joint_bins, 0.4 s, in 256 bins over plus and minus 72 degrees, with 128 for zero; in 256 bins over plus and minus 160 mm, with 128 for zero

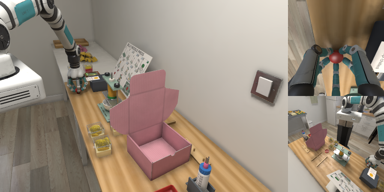R joints -45 72 67 0 41 117, 519 455 31, 0 0 -100, 30 -95 0, 37, tips 0 -26 146, 26 -8 146, 16 22 146, -15 21 147, -25 -8 146. Torso joints 822. Base. Camera 1 -688 606, 62 63 -46, 72 -69 3

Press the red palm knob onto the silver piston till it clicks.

128 125 130 128 129 128 29 128 141 120 110 134 117 117 113 116 139 113 116 146 134 116 128 128 128 128
